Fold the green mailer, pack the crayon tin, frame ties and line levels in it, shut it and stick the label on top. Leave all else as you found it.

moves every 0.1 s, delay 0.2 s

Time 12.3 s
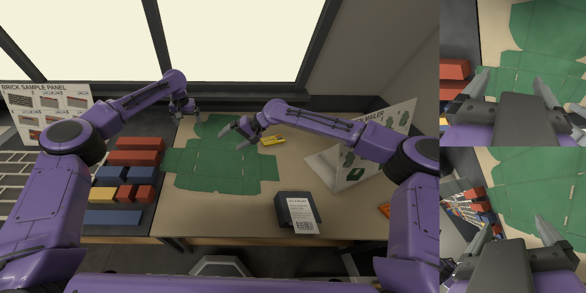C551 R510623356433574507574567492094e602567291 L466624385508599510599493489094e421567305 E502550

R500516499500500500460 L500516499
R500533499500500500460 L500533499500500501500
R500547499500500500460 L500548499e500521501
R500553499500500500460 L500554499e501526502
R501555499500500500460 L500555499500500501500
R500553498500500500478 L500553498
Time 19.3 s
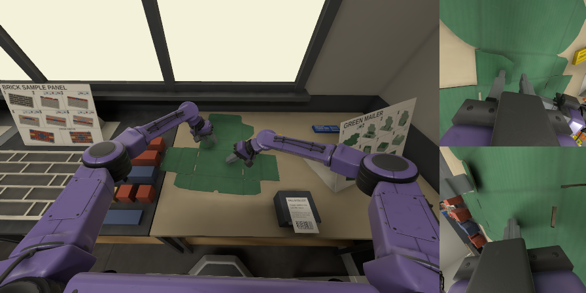C551 R510656356433574507573568493000e598584294 L492652382543590505590458486033e428586307 E502550

L480468503501499509500
L472460505501499511500e486474500
L470462504501499511500
L470468505500499510500
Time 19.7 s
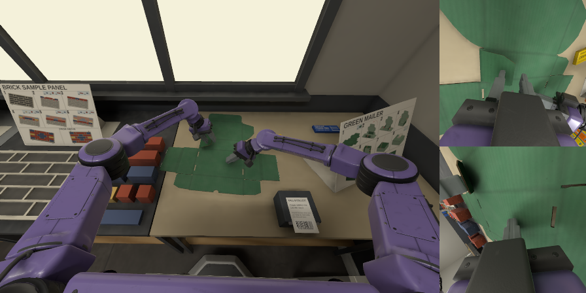C551 R510656356433574507573568493000e598584294 L489647382538592506592463486033e427584307 E502550

L471472503500499510507
L475481492500499509500
L481492480499499507507
L485500470499499506500
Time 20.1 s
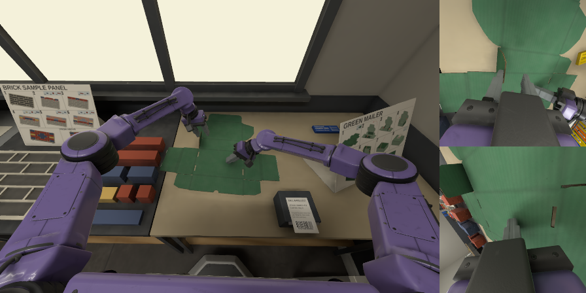C551 R510657356433574507573568493000e598584294 L480637383528596507595473487040e423577307 E502550

L486506464498500505515e466494488
L484511460498500505500
L481517456498500505516
L479521454498500505500
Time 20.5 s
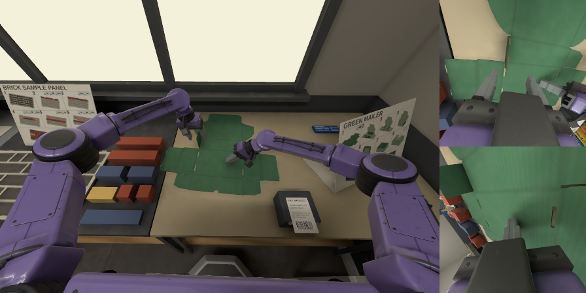C551 R510657356433574507573568493000e598584294 L475636374521597507597480488062e414572305 E502550

L478524452497500505516e466499481
L478524451497500504500e467502480
L478525451497500505500e468505479
L481524451498500505500
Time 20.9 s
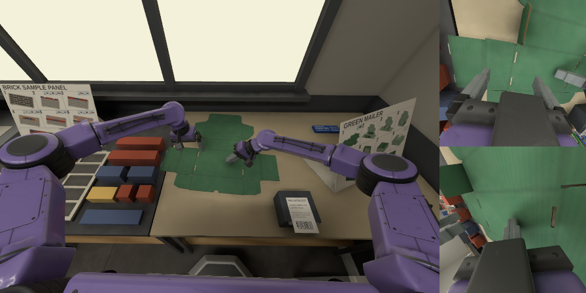C551 R510656357433574507573568493000e598584294 L469642360516599506598485488094e403571299 E502550

L485524450498500505500
L488524450498499505500
L489524452498499504500
L494525465498500504500
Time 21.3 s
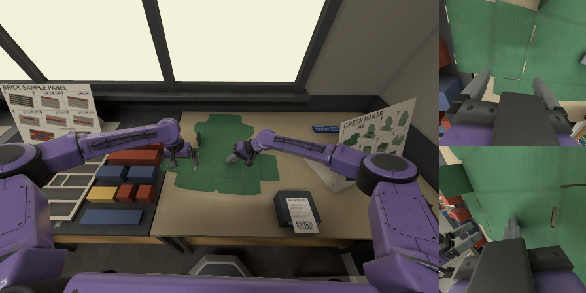C551 R510656356433574507573568493000e598584294 L463649344511599505599490488094e394572293 E502550

L499524480498500503500e501508501
L505518492499500503500e505508505
L507511498
L509505499
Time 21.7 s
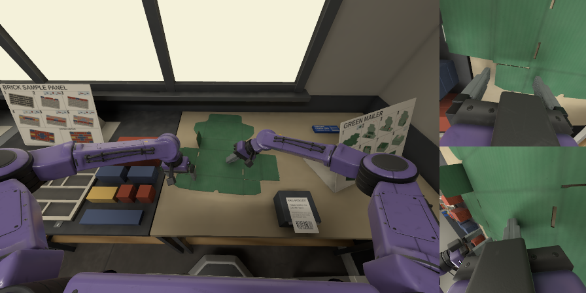C551 R510656357433574507573568493000e598584294 L461656333507600503599494489094e390573290 E502550

L510503500
hold
L507502501
L505498501500500503500
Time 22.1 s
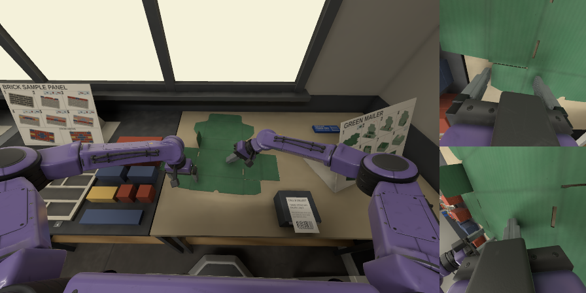C551 R510656357433574507573568493000e598584294 L463657333504600503599496489094e392574292 E502550

L506494501500500507500
L507490501501500513500
L509487501502500517500
L512485501502500519500
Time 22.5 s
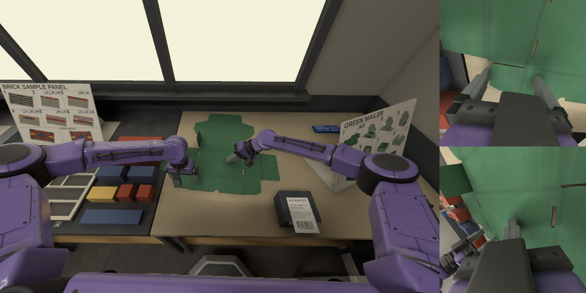C551 R510656356433574507574567493000e598584294 L464657332499600503599501490094e395573294 E502550

L514485502502500518500e540480520
L513488502502500513500e530487514
L509492502501501506500
R499508499 L496495502500501495500
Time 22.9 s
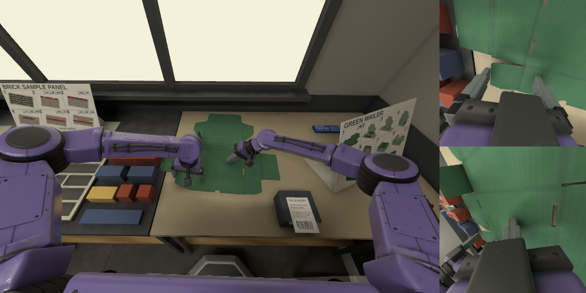C551 R510656357433574507574567493000e598584294 L466652332479598505597522491094e405566300 E502550

L485498502499501485500
L481505503498501478500
L483512502497501475500
L489515502497501474500e455527468
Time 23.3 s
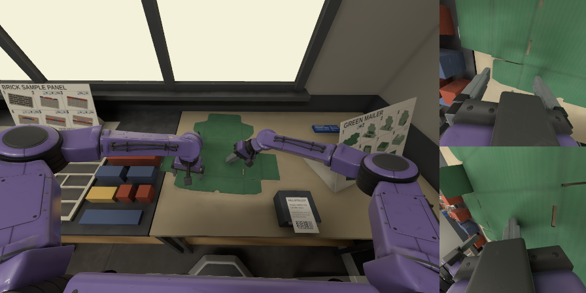C551 R510656356433574507573568493000e598584294 L465650332483598505598517490094e405565300 E502550

L495515502498501475500
L497511502499500481500
hold
hold
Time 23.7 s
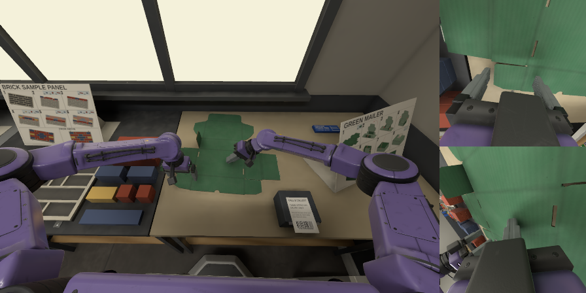C551 R510656356433574507573568493000e598584294 L462654333510599502599490489094e390573290 E502550

hold
hold
hold
L500506500500499506500
L500510499500499512500
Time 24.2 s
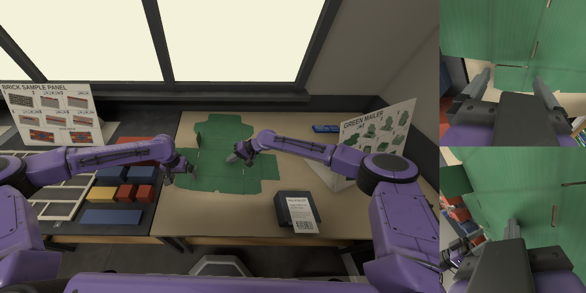C551 R510656357433574507573568493000e598584294 L462655333517599502598483489094e387575287 E502550

L503510499500499512500
L506508499
L509505499
L510504499
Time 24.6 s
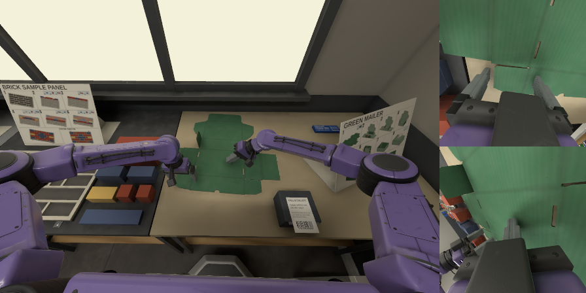C551 R510656357433574507573568493000e598584294 L462657333508600503599492489094e390574290 E502550

L509503500
L507503500500499499500
R498508499499500499500 L505499501501499502500
L505495501501500507500e512495509
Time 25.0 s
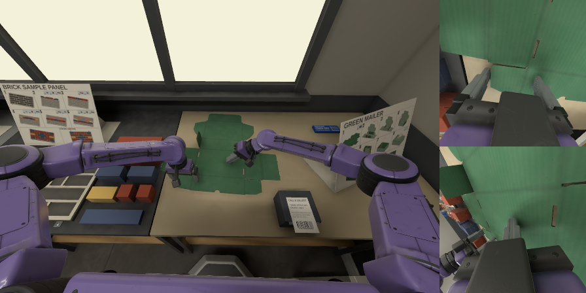C551 R510656357433574508573568493000e598584294 L464657332504600503599497490094e393573293 E502550

L507490501501500513500e522488515
L509487500501500518500e534484521
L512485501502499519500e539482522
L514486501502500518500
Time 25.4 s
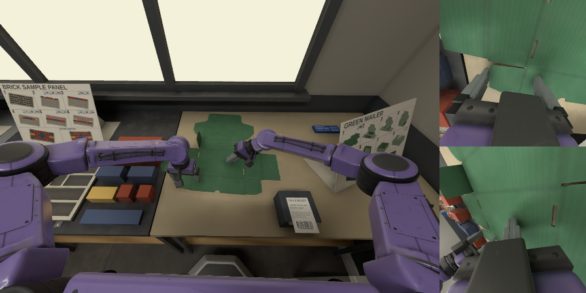C551 R511656357433574508574567493000e598584294 L465656332497600504600503491094e397572295 E502550

L513489502502500513500
L509493502501501505500
L499497502500501494500
L489500503499502483500
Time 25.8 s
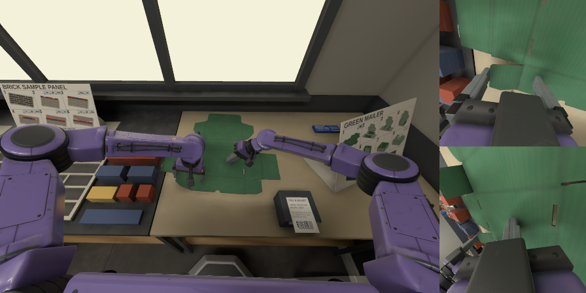C551 R510656357433574508574567493000e598584294 L467651332476597505597524492094e408566301 E502550

L484506503498501477500
L484511503498501474500
L489514502498501474500e453527467
L494514502498501475500
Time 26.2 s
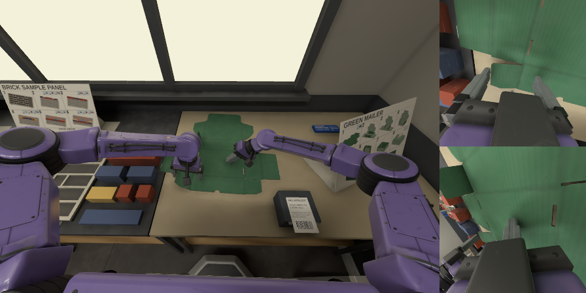C551 R510656356433574507573567493000e598584294 L465651332486599505599514491094e401567298 E502550

L497510502499501481500
hold
L500503501
hold
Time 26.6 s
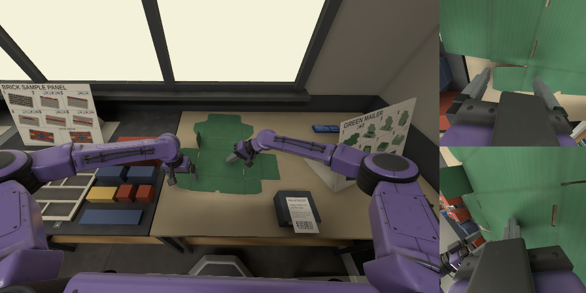C551 R510656356433574507574567493000e598584294 L463655332513599502599488490094e388574289 E502550

hold
hold
L504498500499500492500
L508493499498499484500
